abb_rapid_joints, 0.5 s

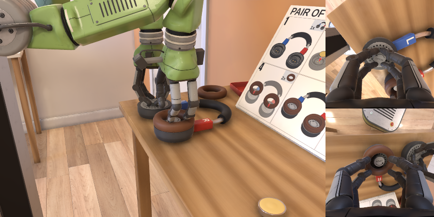R joints -7 -24 62 68 68 -139 -48, 421 -97 71, -9 23 -97, -36 90 24, 39, tips 18 -28 146, 18 27 147, -18 27 147, -18 -28 147. L joints -30 -21 40 90 54 -140 -103, 367 36 43, 0 1 -100, 99 -12 0, 2, tips 19 8 146, 18 -10 145, -18 -11 145, -18 10 145. Torso joints 748. Base. Camera 426 -704 317, -5 93 -38, 100 4 -3
T_ROB_R: MoveAbsJ [-6.8,-24.4,61.5,68.3,67.5,-138.8,-47.6], vmax, fine, tool0;
T_ROB_R: g_MoveTo 39.0;
T_ROB_R: Set_thumb [18.3,-27.6,146.1];
T_ROB_R: Set_index [18.4,27.4,146.6];
T_ROB_R: Set_middle [-18.4,27.4,146.6];
T_ROB_R: Set_ring [-18.4,-28.0,146.5];
T_ROB_L: MoveAbsJ [-29.8,-21.1,40.5,89.5,53.6,-140.1,-103.1], vmax, fine, tool0;
T_ROB_L: g_MoveTo 1.9;
T_ROB_L: Set_thumb [19.3,8.3,145.5];
T_ROB_L: Set_index [18.4,-9.6,145.4];
T_ROB_L: Set_middle [-18.4,-10.8,145.4];
T_ROB_L: Set_ring [-18.4,10.2,145.3];
Set_torso [747.5];
Set_base [0.0,0.0,0.0];

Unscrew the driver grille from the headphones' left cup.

T_ROB_R: MoveAbsJ [-6.5,-24.1,60.7,67.9,67.7,-138.2,-48.3], vmax, fine, tool0;
T_ROB_R: g_MoveTo 45.1;
T_ROB_R: Set_thumb [18.4,-33.3,147.5];
T_ROB_R: Set_index [18.4,27.7,146.6];
T_ROB_R: Set_middle [-18.4,27.7,146.6];
T_ROB_R: Set_ring [-18.4,-29.9,147.4];
T_ROB_L: MoveAbsJ [-29.8,-27.0,52.0,80.8,49.5,-134.5,-43.6], vmax, fine, tool0;
T_ROB_L: g_MoveTo 0.0;
T_ROB_L: Set_thumb [18.5,-2.1,140.9];
T_ROB_L: Set_index [18.4,5.5,138.7];
T_ROB_L: Set_middle [-18.4,4.6,138.8];
T_ROB_L: Set_ring [-18.4,-4.7,138.8];
Set_base [0.0,-0.2,0.0];
